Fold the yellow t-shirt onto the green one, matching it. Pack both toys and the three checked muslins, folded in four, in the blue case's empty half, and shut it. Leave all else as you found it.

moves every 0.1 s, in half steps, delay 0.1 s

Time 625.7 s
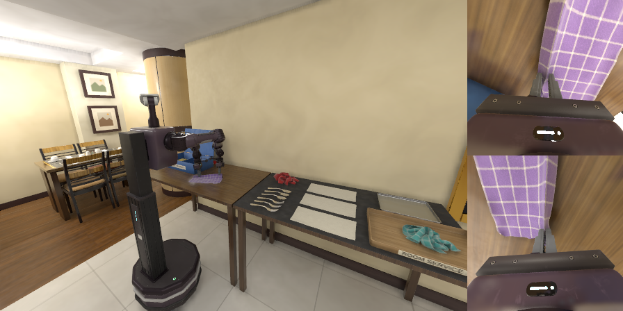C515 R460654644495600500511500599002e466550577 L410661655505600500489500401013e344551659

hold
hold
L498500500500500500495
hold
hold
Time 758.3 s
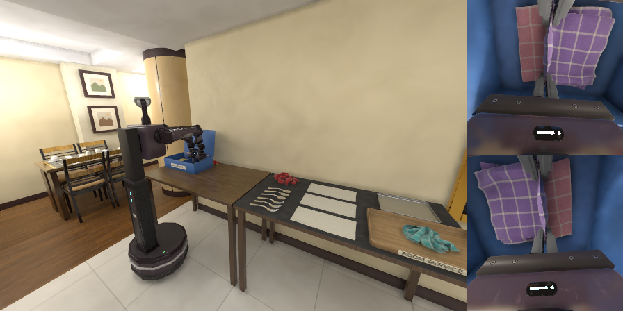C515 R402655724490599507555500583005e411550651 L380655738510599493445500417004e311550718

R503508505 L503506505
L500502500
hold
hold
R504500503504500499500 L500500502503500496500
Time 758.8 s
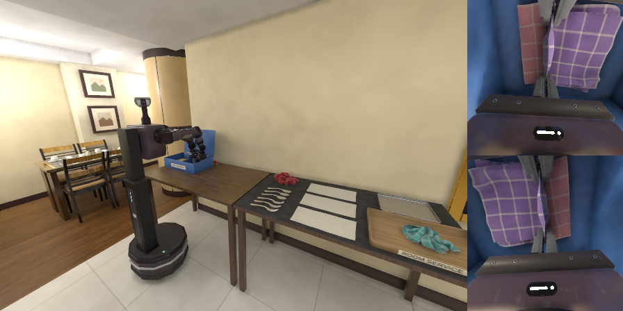C515 R403657725490599507555500583005e410552652 L381657739510599494445500417004e312552717

R505502505506500497504 L503502506505500495510
R502502502505500497500 L501502504505500497506
R502502500502500498511 L500500500502500498512
R500500500502500498500 L500498500502500500500
R498498500502500498508 L498498500502500500510
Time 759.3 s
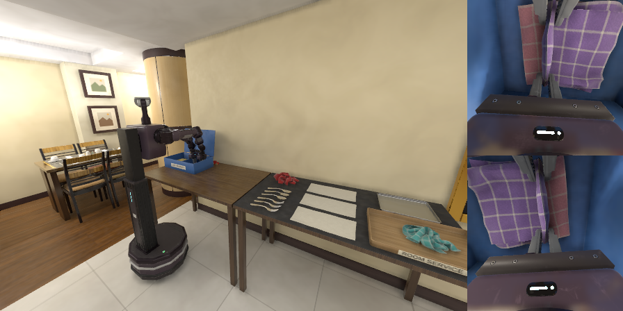C515 R404657726492599510555496583016e411552651 L382657740512599496445504417014e311552718

L498498498502500498500
R500496498 L498496500502500498516
R504494503505500497500 L502494502505500497500
R505492507507500495500 L505490507507500495500
R505490509507500495500 L507488509507500495500
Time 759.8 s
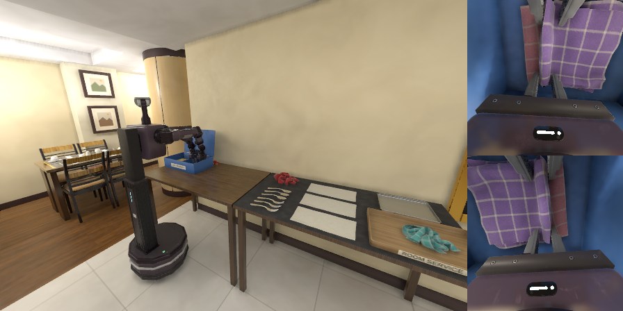C515 R404657727494599513555492583024e412551651 L383657741514599499445508417025e309551718

R507488509509500495503 L507490511507500495500
R507488509509500495500 L505490511509500495500
R507488509507500495504 L505488509509500495503
R503480506 L503480506
R502472502502500500506 L501472504500500500505
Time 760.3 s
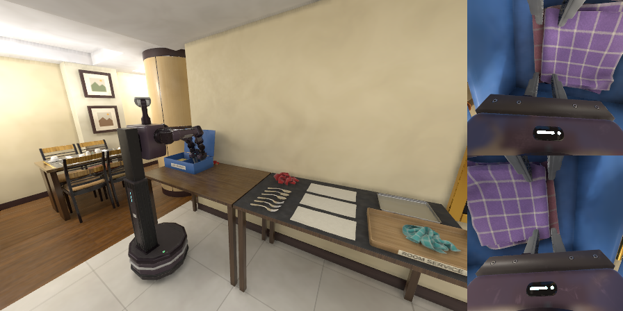C515 R406654730498598519554485583025e413549650 L385654745519598506445516418025e308549719

R502468500 L500468502
R502466498 L500466498
R497454494496500501500 L495454493498500502500
R492442487494500503500 L490440486494500503500
R488434484493500505500 L488434484493500505500
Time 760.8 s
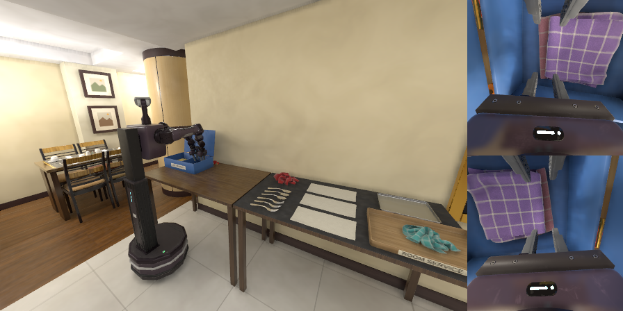C515 R407643730497598518555486583030e414543648 L385643745518598505445514418030e306542720

R488436482491500505500 L488436482493500505500
R490436483491500505500e490462499 L490436483491500505500
R490440485493500505500 L490440486491500505500
R493464489 L493464491
L497490495500500502500
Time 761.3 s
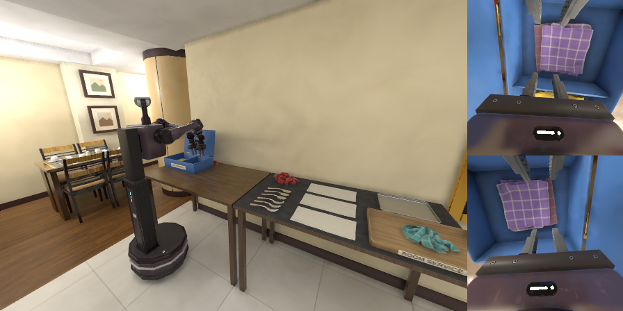C515 R404626727493599512555494583030e414534646 L382626741514599498445506417030e304534719

R498500498498500500500 L499500496
R500500498
hold
hold
hold
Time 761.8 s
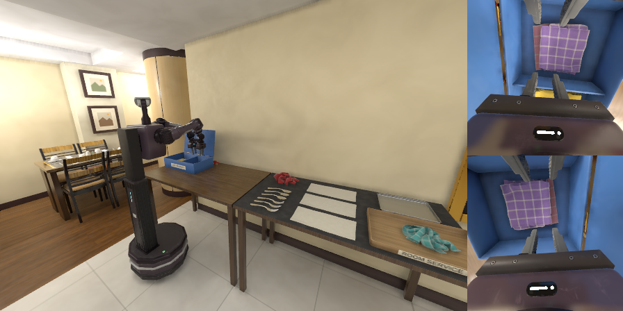C515 R404626726493599511555495583030e414534646 L382626741513599498444505417030e304534719

hold
R498498498 L498498498
hold
R497498495
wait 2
R498470471498500502505 L478470485498500502505
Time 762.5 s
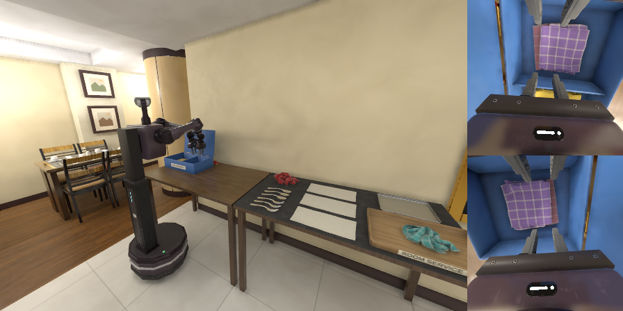C515 R404626726493599511555495583030e414533646 L382626741513599498444505417030e304534719

R497440447494500501510 L457440472495500505510
R496428437494500501500 L452428465495500505500
R497432433494500501500 L451432463497500506500
R504442426494500499500 L442440466499500506500
R509450418494500497500 L434450469501500506500
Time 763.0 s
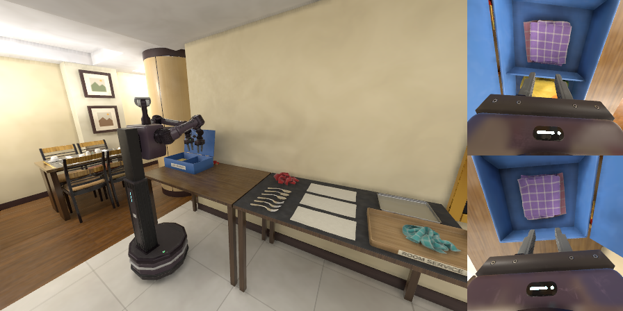C515 R403611712492599507555499583040e422523633 L371610733509599495444501417040e291523720

R511454417495500495500e520466440 L432456468501500506500e448458493
R512454415495500495500e511452437 L430456466501500506500e450450485
R510454411495500495500e509458435 L428454466503500506500e448458485
R509456418497500495500e506466438 L434456469e452458479
R505474450e501480466 L460474480501500504500e476470483
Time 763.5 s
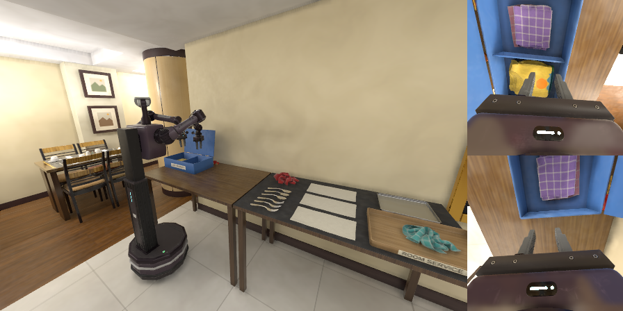C515 R406598689497600503555499583040e426512613 L352598725504600498444501417040e274511717

L487492494e499490492
hold
R502502502
R498498498498500500500
hold
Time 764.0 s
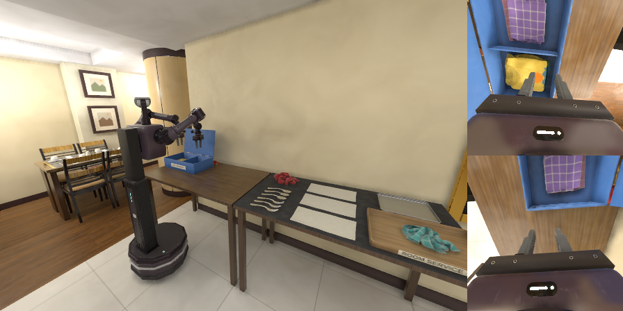C515 R407596685497600502555500583040e426512612 L349596724502600498444500417040e274510716

L497496494
L497498494
hold
hold
hold
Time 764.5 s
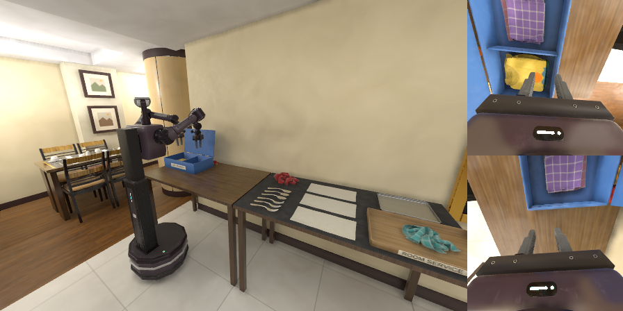C515 R407596685497600502555500583040e426512612 L349596723502600498444500417040e274510716

L498498498
B499498500
B495492500
B489483500
B483473500
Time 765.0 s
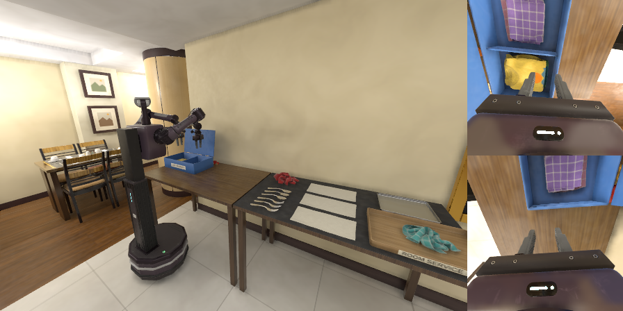C515 R408596682497600501555500583040e427511608 L350596721503600498444500417040e275510712

B478465500
B473459500
B470454500
B467449500
B466446500
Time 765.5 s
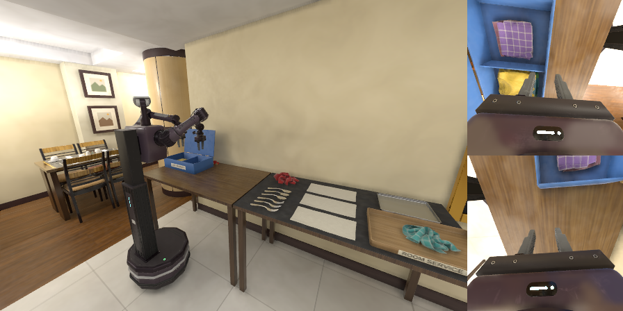C515 R419596658497600502555500583040e439511582 L360596697503600498444500417040e287510686

B466446499
B465446499
R500500498 B466448500
B469452500
B472456500
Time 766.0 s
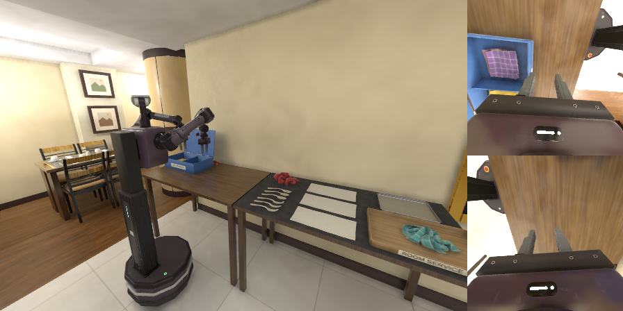C515 R433596625497600502555500583040e453512550 L375596664502600499444500417040e301510654

B476462500
B481470500
L495500503 B486478500
B491487500
B497495500
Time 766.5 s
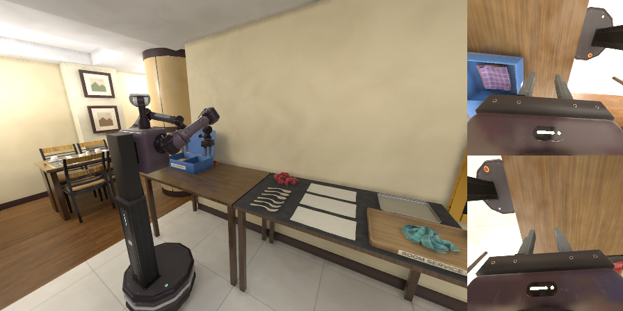C515 R442596606497600502555500583040e460512534 L384596645502600499444500417040e308510637

B500498500
B501496500
B500493500
B500489500
B500486500
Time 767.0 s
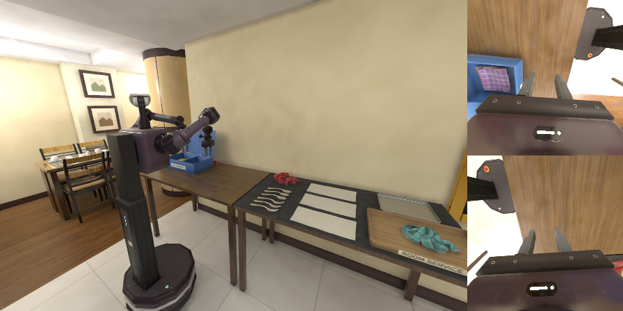C515 R443596606497600502555500583040e463512532 L385596644503600498444500417040e311510636

B500483500
B499481500
B500478500
B500476500
B500473500
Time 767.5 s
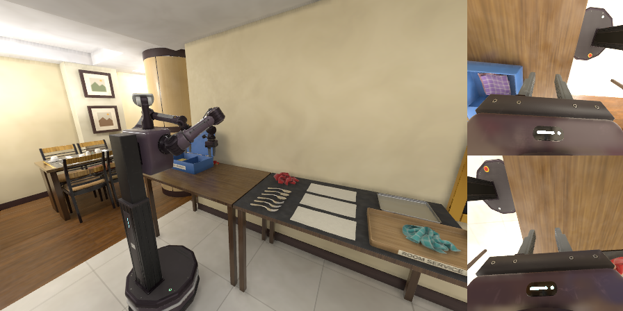C515 R452596599497600502555500583040e472512525 L394596638503600498444500417040e320510630

B500470499
B500467499
B500465500
B500462500
B500460500
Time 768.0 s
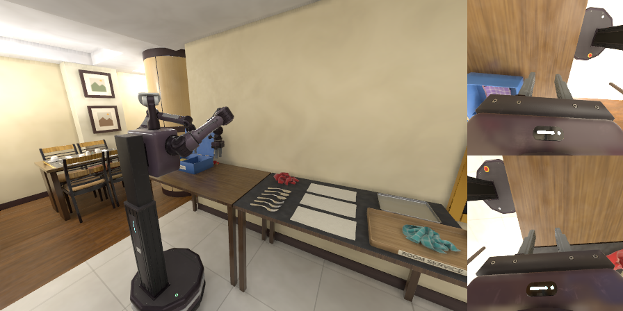C515 R467596589497600502555500583040e488512515 L409596628503600498444500417040e336510619

B500458500
B500455500
B500453500
B500451499
B500449499
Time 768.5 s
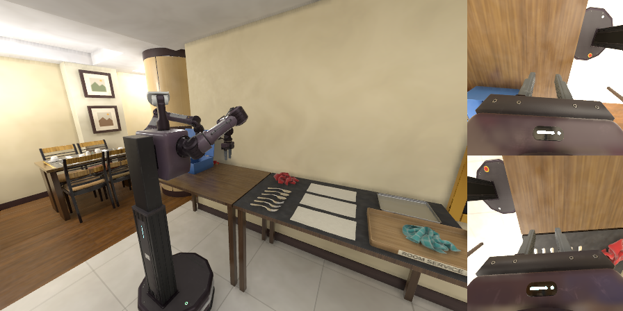C515 R488596575497600502555500583040e509512500 L430596614503600498444500417040e357510605

B500448500
B500446500
B500444500
B500442500
B500440499
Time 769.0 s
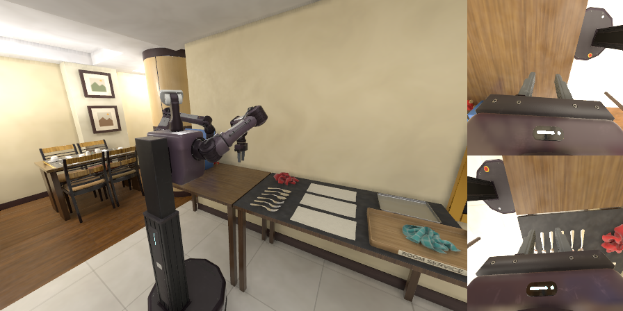C515 R514596558497600502555500583040e535512483 L455596597503600498444500417040e383510588

B500439499
B500438500
B500436500
B500436499
B500435499
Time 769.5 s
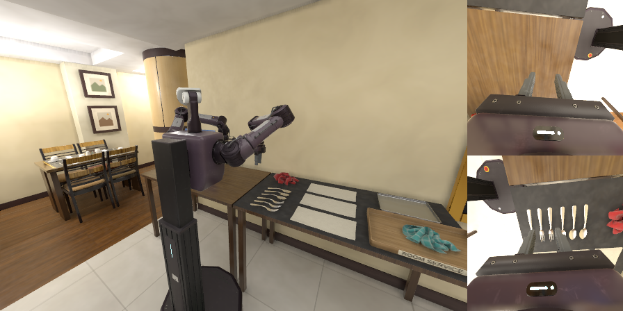C515 R546596537497600502556500583040e564512463 L488596575502600498444500417040e413510568

B500434500
B500433500
B500433500
B500432500
B500432499
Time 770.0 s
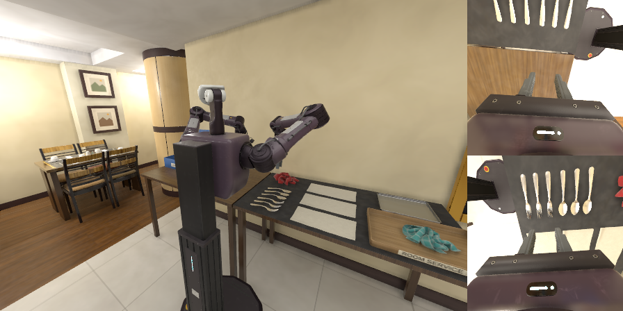C515 R574596518497600502556500583040e595512442 L516596557502600498444500417040e444510547

B500432499
B500432500
B500432500
B500432499
B500432499
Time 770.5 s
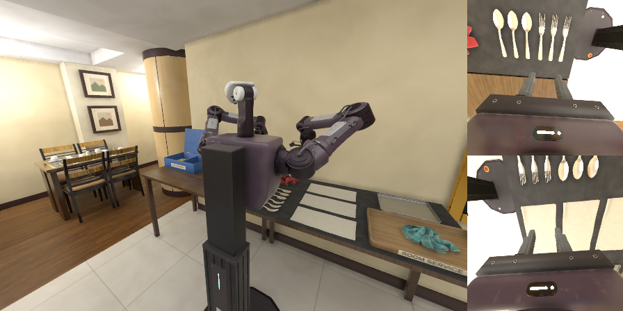C515 R606596496497600502556500583040e627512421 L548596535502600498444500417040e476510526

B500433500
B500434500
B500435500
B500435500
B500436500
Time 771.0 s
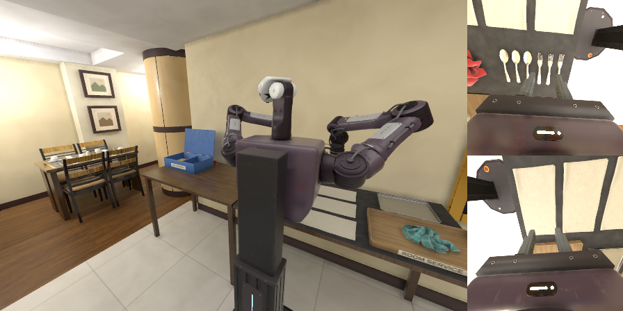C515 R637596475497600502556500583040e658512400 L579596514502600498444500417040e507510505

B500437499
B500438499
B500440500
B500441500
B500443500
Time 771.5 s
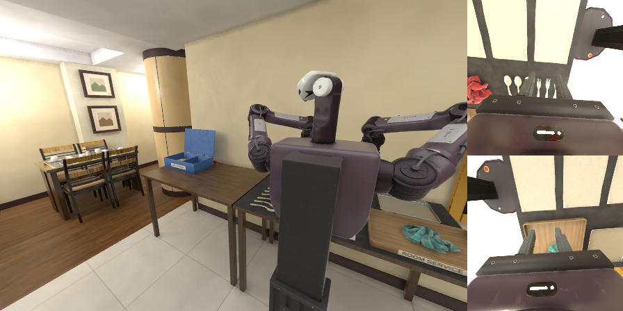C515 R666596455497600502556500583040e686512380 L608596495502600498443500418040e535510486

B500444500
B500446499
B500448499
B500450500
B500452500
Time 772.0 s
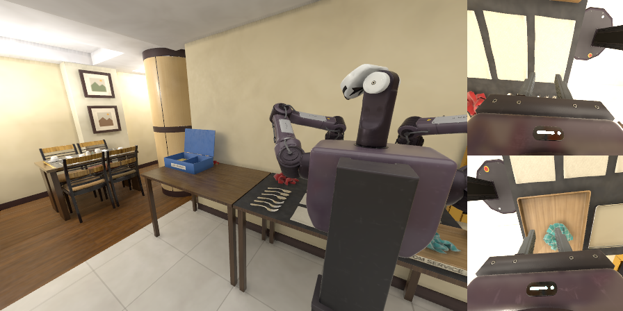C515 R691596438497600502556500583040e711512363 L633596477502600498443500418040e560510469

B500454500
B500456500
B500458500
B500461499
B500463500
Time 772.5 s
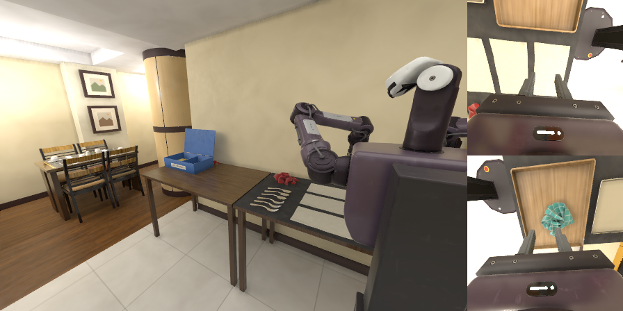C515 R714596423497600502556500583040e731512350 L656596462502600498443500418040e580510456

B500466500
B500469500
B500471500
B500473500
B500477500
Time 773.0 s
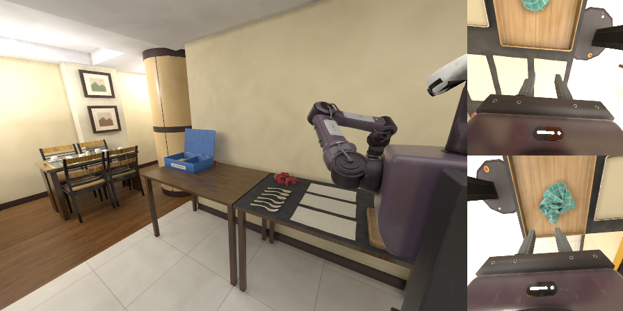C515 R727596414497600502556500583040e745512340 L669596453502600498443500418040e595510446

B500480500
B500482500
B500485500
B500488500
B500490499
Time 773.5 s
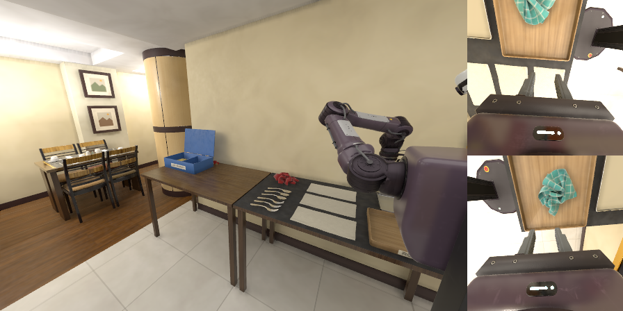C515 R735596408497600502556500583040e753512334 L677596447502600498443500418040e602510441

B500493500
hold
hold
hold
B502499500
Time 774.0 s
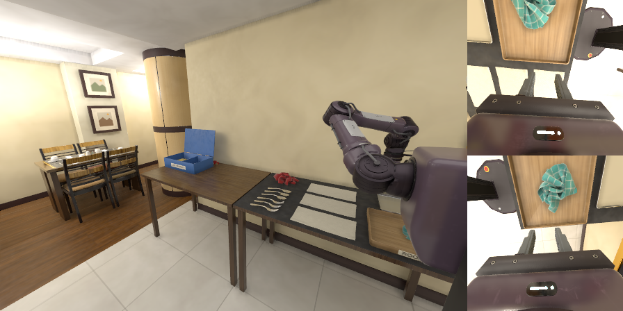C515 R737596407497600502556500583040e754512333 L679596446502600498443500418040e604510440

B510497500
B521494501
B530491501
B535489501
B537489502
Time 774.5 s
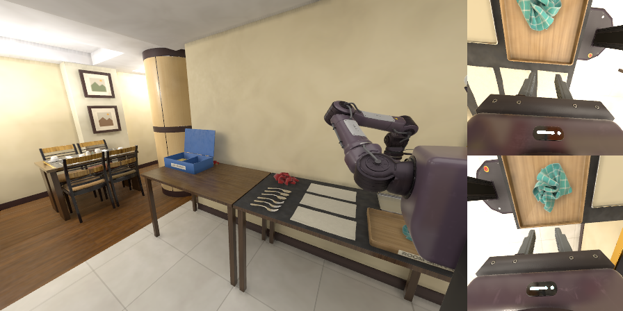C515 R745596414497600502556500583040e764512342 L687596453503600498443500418040e614510448

B534490502
B525492501
B514495500
hold
hold
